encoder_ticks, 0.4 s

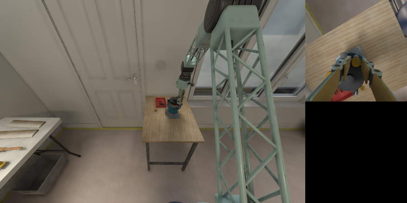R joints 4 43 93 0 44 123, 866 -60 217, 0 0 -100, -80 60 0, 37. Torso joints 147. Base. Camera 66 210 830, 79 0 -61, 0 -100 0
2095,2538,3101,2047,2553,3449,37,147,0,0,2048

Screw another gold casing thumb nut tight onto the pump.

2095,2538,3101,2048,2552,3011,37,147,0,0,2048
